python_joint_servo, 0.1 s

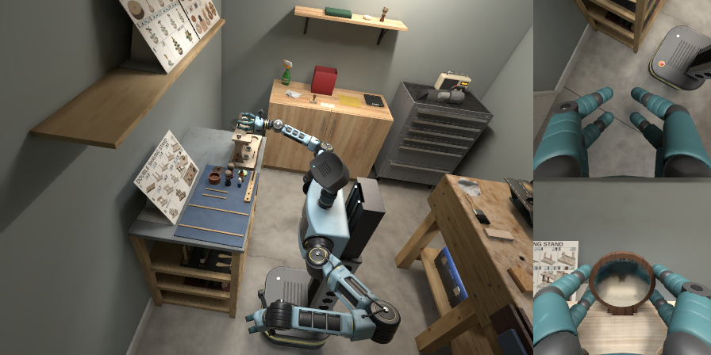R joints 110 110 -98 94 -44 19 -142, 506 -620 264, 100 -3 -2, -2 -100 1, 70, tips 19 -43 131, 19 44 132, -19 42 131, -19 -42 131. L joints 73 135 -67 133 -58 75 -155, 263 419 103, 24 -26 -93, -87 -48 -9, 21, tips 19 18 131, 19 -19 131, -19 -19 131, -19 18 131. Torso joints 573. Base. Camera 305 821 1155, 0 -74 -67, -99 -10 11
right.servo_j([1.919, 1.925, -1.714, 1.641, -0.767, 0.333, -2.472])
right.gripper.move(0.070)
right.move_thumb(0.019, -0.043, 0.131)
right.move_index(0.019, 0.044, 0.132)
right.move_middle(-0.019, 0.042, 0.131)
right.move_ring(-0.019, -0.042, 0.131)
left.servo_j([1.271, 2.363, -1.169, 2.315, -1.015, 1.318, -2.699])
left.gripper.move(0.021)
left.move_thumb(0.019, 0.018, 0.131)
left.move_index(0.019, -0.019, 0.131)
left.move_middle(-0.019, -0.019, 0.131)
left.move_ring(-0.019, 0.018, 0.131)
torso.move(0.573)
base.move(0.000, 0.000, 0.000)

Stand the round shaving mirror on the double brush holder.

right.servo_j([1.934, 1.931, -1.737, 1.643, -0.753, 0.329, -2.496])
right.gripper.move(0.055)
right.move_thumb(0.019, -0.029, 0.130)
right.move_index(0.021, 0.020, 0.130)
right.move_middle(-0.017, 0.017, 0.128)
right.move_ring(-0.017, -0.018, 0.128)
left.servo_j([1.270, 2.362, -1.168, 2.315, -1.015, 1.319, -2.697])
left.move_thumb(0.019, 0.019, 0.132)
